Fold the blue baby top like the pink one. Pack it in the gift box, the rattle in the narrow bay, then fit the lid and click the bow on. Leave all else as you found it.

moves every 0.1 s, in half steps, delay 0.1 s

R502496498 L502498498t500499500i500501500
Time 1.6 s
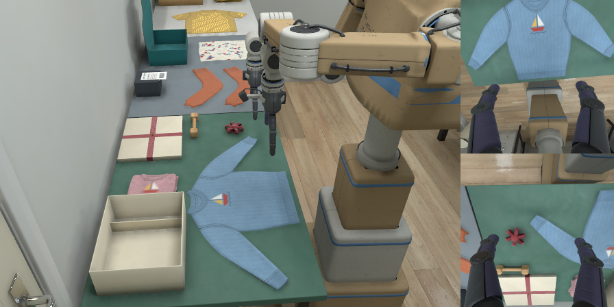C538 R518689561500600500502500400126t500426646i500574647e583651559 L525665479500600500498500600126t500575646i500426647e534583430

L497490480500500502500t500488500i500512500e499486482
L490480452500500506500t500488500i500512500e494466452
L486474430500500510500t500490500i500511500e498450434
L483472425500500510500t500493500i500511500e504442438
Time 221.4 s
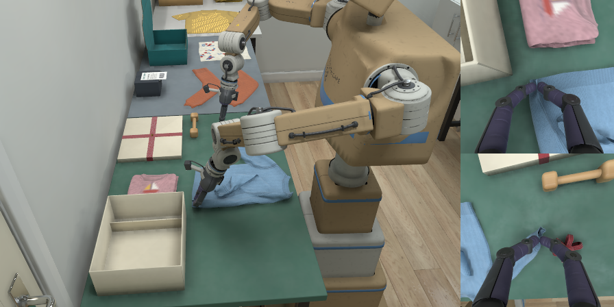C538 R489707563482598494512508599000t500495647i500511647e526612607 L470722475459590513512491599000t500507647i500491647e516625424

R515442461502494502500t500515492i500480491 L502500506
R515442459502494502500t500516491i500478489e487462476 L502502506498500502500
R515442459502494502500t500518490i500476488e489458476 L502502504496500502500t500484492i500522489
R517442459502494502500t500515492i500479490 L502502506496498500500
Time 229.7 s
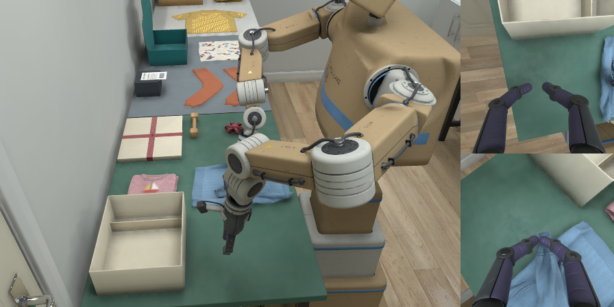C538 R499711465474587458419504558000t500495647i500511647e517627545 L494697410482597513501487599016t500516646i500483646e543605368

R507522476498486506500
R509520478498488504500t500510495i500488495
R507518480498490504500
R507518480496490502500
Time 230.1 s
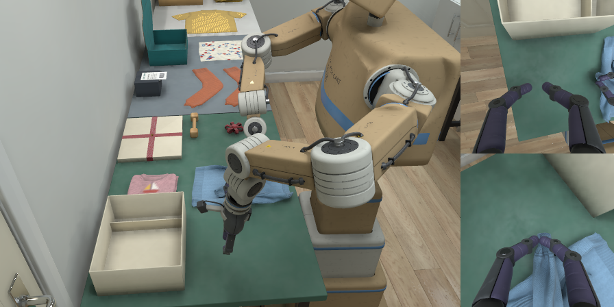C538 R500715460475586455414502551000t500495647i500511647e519629542 L494697410482597513501487599016t500516646i500483646e543605368

R509518478496490502500
R507514482498492502500
R506506492498496502500
hold
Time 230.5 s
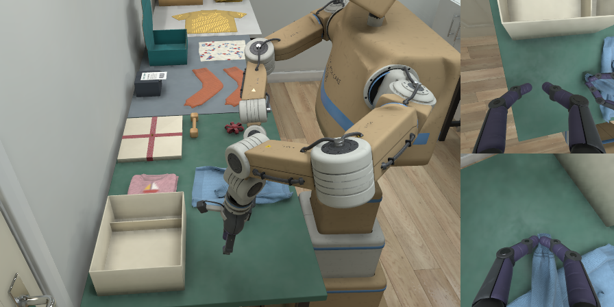C538 R501719455477585452411501545000t500495647i500511647e521632538 L494697410482597513501487599016t500516646i500483646e543605368

hold
hold
R512500490488500492500
R517500479477502485500
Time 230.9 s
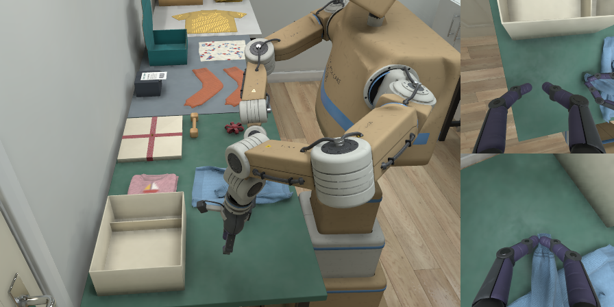C538 R502719455477584451411502545000t500495647i500511647e521633538 L494697410482597513501487599016t500516646i500483646e543605368

R510484494483512483500i500487495
R500466512495522484500i500488495
R497460522501526486500
R497462524503528486500i500487495
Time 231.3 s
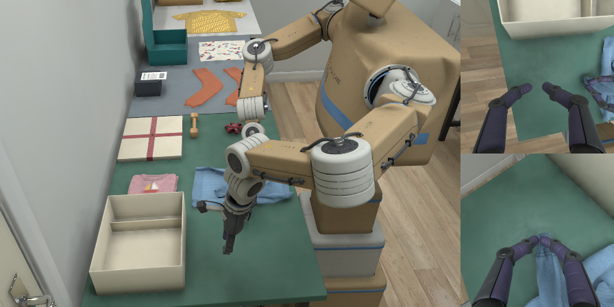C538 R503716454481582446417517554000t500495647i500511647e520634542 L494697410482597513501487599016t500516646i500483646e543605368

R493470530505530486500t500512494i500485493
R493476534505530486500t500513493i500482492
R493480534506530488500t500515492i500480491
R491482534506532488500t500516492i500478490
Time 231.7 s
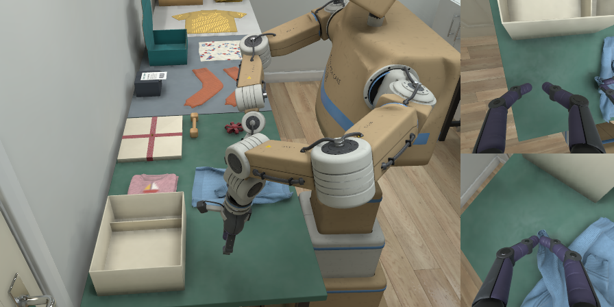C538 R501710460479586453433523571000t500495647i500511647e518631545 L494697410482597513501486599016t500516646i500483646e543605368

R493480534506532488500t500517490i500476488
R491482536506532488500t500513493i500483492
R491490536506526490500t500514493i500481491
R491498536506522492500t500513494i500483493
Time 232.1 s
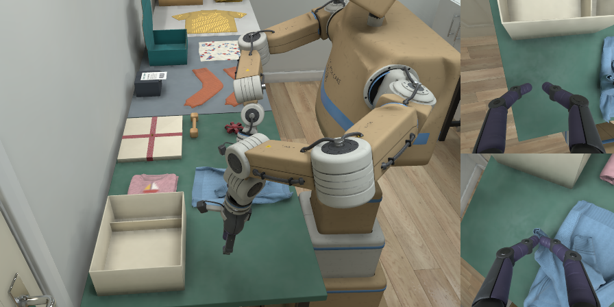C538 R499707468476589461453525585000t500495647i500511647e517629547 L494697410482597513501487599016t500516646i500483646e543605368

R491500534506520494500t500509496i500488496
R489500534506520494500
R489502536506520494500
R489502536506518494500i500488495
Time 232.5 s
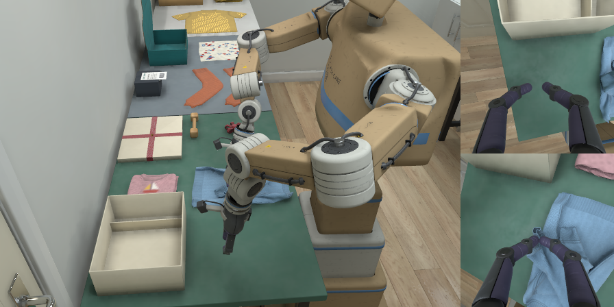C538 R496707475476592468468524592000t500495647i500511647e517629549 L494697410482597513501487599016t500516646i500483646e543606368

R489506532506510496500
R489512530508500500500
R489516530508496500500
R489516528508496500500
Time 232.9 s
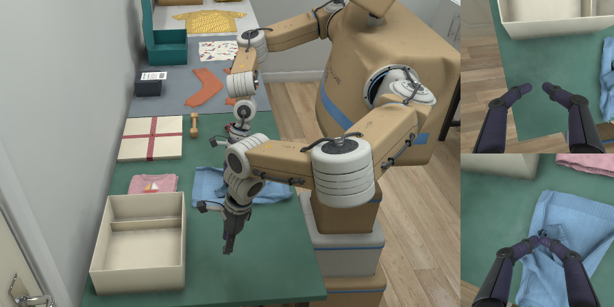C538 R494710482476594474473520594000t500495647i500511647e516629551 L494697410482597513501487599016t500516646i500483646e543605368

R489516530508496500500
R491516528508494502500
R491518526508490504500
R489520526508486504500
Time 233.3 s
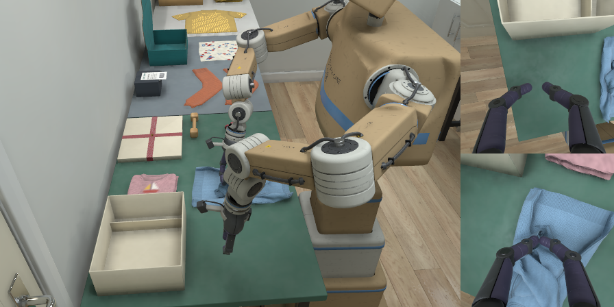C538 R491714487477595478469514594000t500495647i500511647e516629553 L494697410482597513501487599016t500516646i500483646e543606368

R489520526508484504500
R491520524508484504500
R497512516
hold
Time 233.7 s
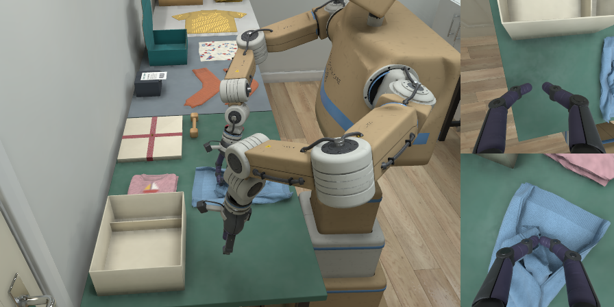C538 R488719492477596482459508591000t500495647i500511647e516630554 L494697410482597513501487599016t500516646i500483646e543606368

hold
R502496502
hold
R498502504502502500500
R494506506504504498500
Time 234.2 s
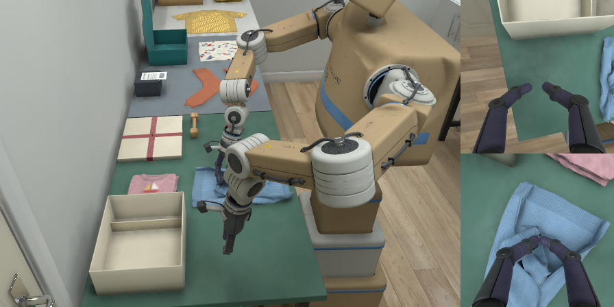C538 R488720493477596482459507591000t500495647i500511647e516630553 L494697410482597513501487599016t500516646i500483646e543606368

R492508508504504498500
R492508508502504498500
hold
R502498504500502500500
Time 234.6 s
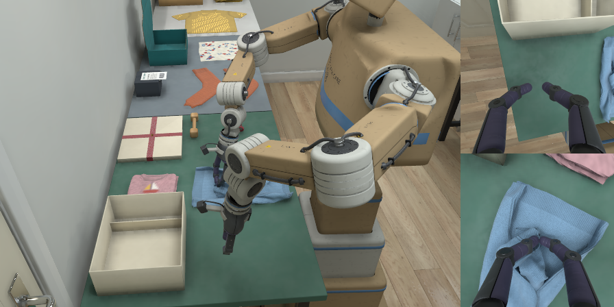C538 R486722494478596485462506592000t500495647i500511647e517631552 L494697410482597513501487599016t500516646i500483646e543606368

hold
R502498502
hold
hold
R502494502 L511496532t500503500i500497500
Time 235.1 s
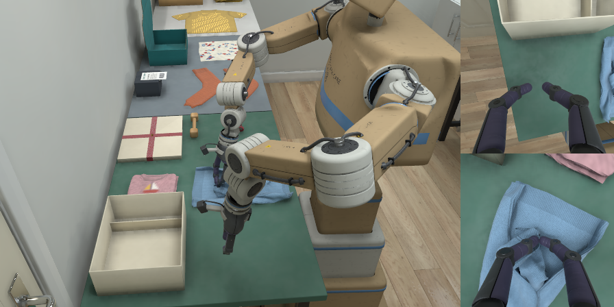C538 R486722494478596485462506592000t500495647i500511647e517631552 L494697410482597513501487599016t500516646i500483646e543606368

R502492502t500505497i500492497 L520498563
R502490504t500494499i500501499 L525498585
R502488504t500487499i500507500 L523498589e450494552
R500474504t500486499i500509500 L519500587e452494552
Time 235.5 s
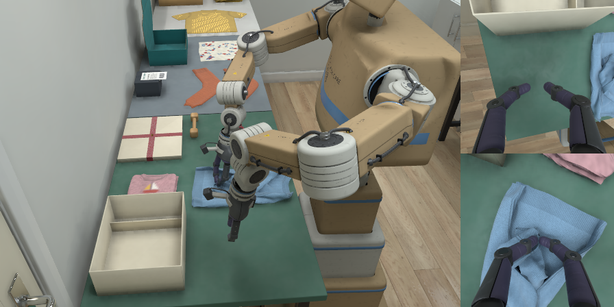C538 R486720494478596485462506592006t500489646i500512646e516630552 L498697426482598513501487599022t500519646i500481646e535605375

R496462508t500491500 L515502578
R496456510 L515504574
R494460512i500501500 L513502572
R485476527498508504500 L517504575498500500500
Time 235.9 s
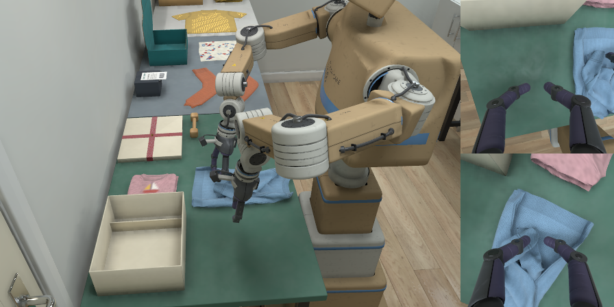C538 R485713495478596485462506592022t500480646i500519646e515627554 L500698440482597513501487599022t500519646i500481646e528605383

R476494543496516506500 L517504577
R470504553496520508500 L519506579498500500500
R470506555496520510500 L519506577
R470504553496520510500 L519506577498500500500
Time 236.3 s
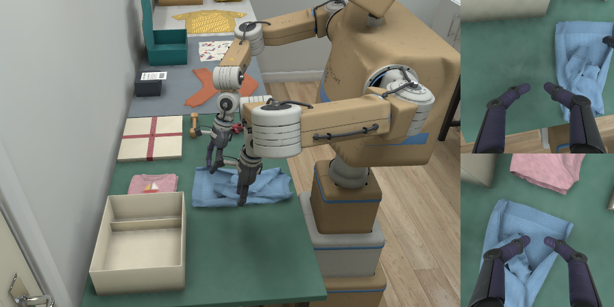C538 R479712504472595485473507596022t500480646i500519647e514626561 L503700456482598511500489599022t500519646i500481646e520607399

R470504553494520510500 L519506577
R470504551494520510500 L519506575498500500500
R470504549496518510500e507516538 L519506573498500500500
R483502531498512506500 L512502546
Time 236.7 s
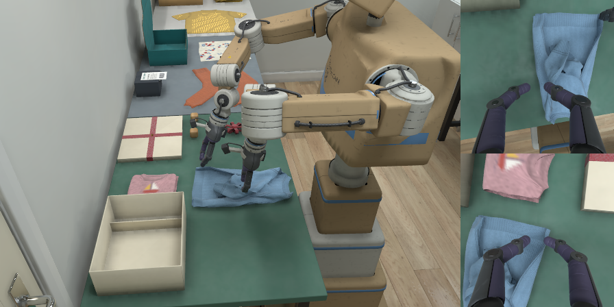C538 R472714515463592487486508599022t500480646i500519647e515627571 L507702472482598510500490600022t500519646i500481646e516609416

R496498512
hold
hold
hold
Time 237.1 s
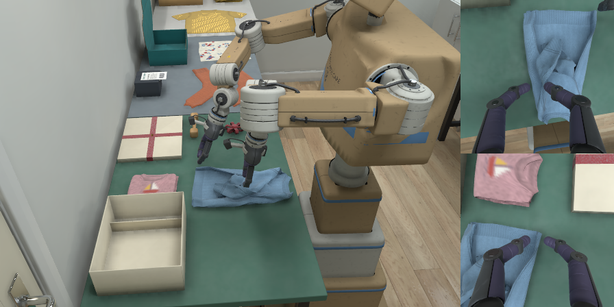C538 R471714518461591488490509599022t500480646i500519647e516629574 L508702476482598510500490600022t500519646i500481646e515610422

hold
hold
L502498498
hold
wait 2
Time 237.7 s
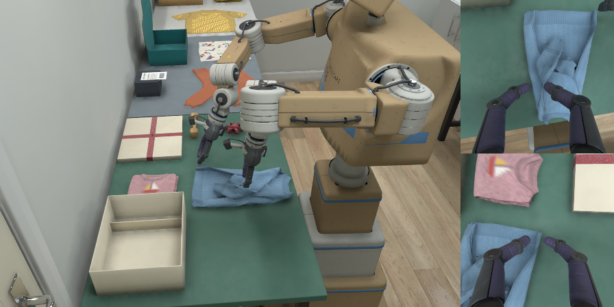C538 R471714518461591488490509599022t500480646i500519647e515629574 L508702476482598510500490600022t500519646i500481646e515610422

R500510500498498502500 L496520512496500500500t500495500i500504500
R500522498498494502500 L489542524494500500500
R500528500498494502500 L487550530494498500500t500495500i500504500
R500524500498496502500 L487546526494498500500t500497500i500504500
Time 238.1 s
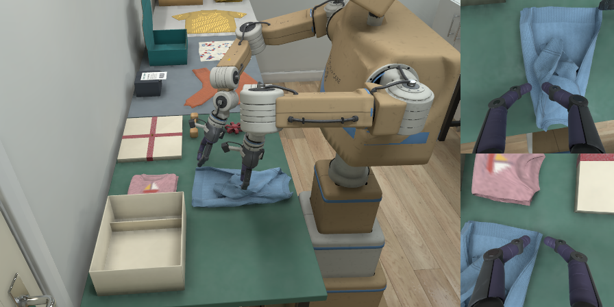C538 R470718518460591486487510599022t500480646i500519647e516631574 L506709479483598507500493600015t500515646i500484646e515613427

R502518500498498502500 L493536518t500499500i500500501
R502510500 L500522508t500496498i500506498
R502508500 L502516504t500499500i500502500
R502508498 L502516504t500496499i500507498
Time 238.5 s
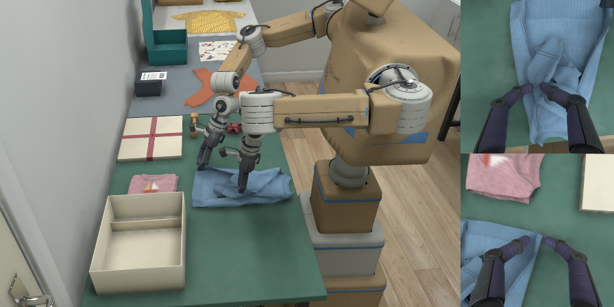C538 R470722518460590485486510598022t500480646i500519647e517634574 L504716482483598504499496600006t500511645i500488646e516619434

R502508498 L502518504t500492497i500511495
R502508500 L502518504t500502501i500499501
R504508500 L502518504
R504506498 L502516504
